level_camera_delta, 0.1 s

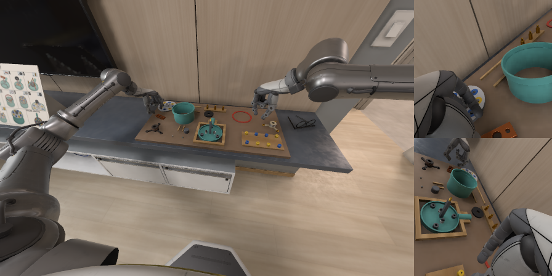R 202 311 436, 0 100 0, -61 0 79, 7, tips 16 34 134, 17 67 135, 6 47 80, -11 44 71. L -266 427 625, 22 96 -14, -56 1 -83, 20, tips 16 -26 122, 17 -76 124, 7 -47 80, -10 -44 71. Base. Head 9 45. Camera 481, 0 71 70, 100 0 0

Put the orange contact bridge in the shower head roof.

R500500500t500500500i500500500m500500500r500500500 L503505498500499500501t500500500i500500500m500500500r500500500 B500500500
